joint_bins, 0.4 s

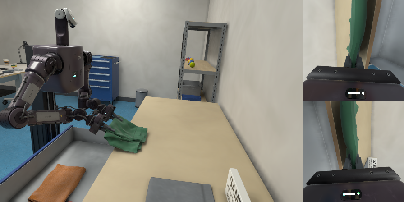R joints -4 51 -67 128 58 -34 -68, 409 -143 879, 89 10 -45, 45 0 89, 10. L joints -9 18 -64 117 64 -29 -95, 409 22 879, 89 -8 -45, -45 1 -89, 10. Torso joints 746. Base. Camera 760 -1202 1417, -12 95 -29, 99 14 6

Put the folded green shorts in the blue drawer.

129 130 129 133 127 120 126 12 128 127 128 131 130 124 123 13 128 128 128 128
